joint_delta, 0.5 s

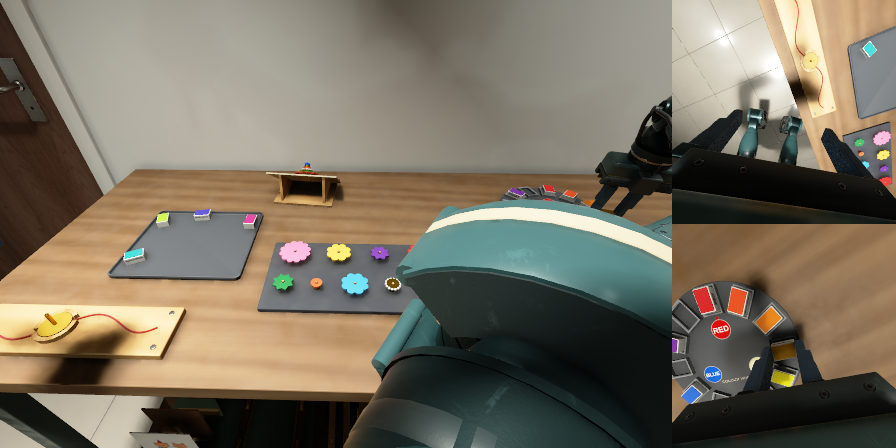R joints 94 124 -83 42 -97 86 -9, -70 -830 40, 6 -16 -99, -95 -30 -1, 31. L joints 122 10 -98 74 -59 96 -116, 462 4 225, 0 0 -100, 0 -100 0, 110. Torso joints 255. Base. Head -54 37. Camera 80 -70 397, 47 -65 -60, -81 -59 0

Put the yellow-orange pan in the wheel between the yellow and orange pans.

R514501481500501489500497 L500499500499500500500500 B500500500
